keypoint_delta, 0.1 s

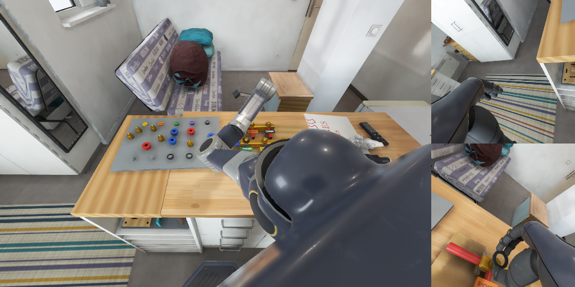R 174 524 660, -1 100 0, 9 0 100, 25, tips 15 27 124, 24 66 125, 6 67 125, -10 43 55, -22 42 51. L -508 486 -36, 0 100 0, 71 0 -71, 96, tips 15 12 123, 21 -106 124, 4 -106 125, -13 -107 122, -28 -104 102. Base. Head -45 48. Camera 1551, 0 74 67, 100 0 0

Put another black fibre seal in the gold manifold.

R518506508503500515500499486t501509498i499495499m500495498r500500500l501499501 L500500500500500500500500500 B500500500
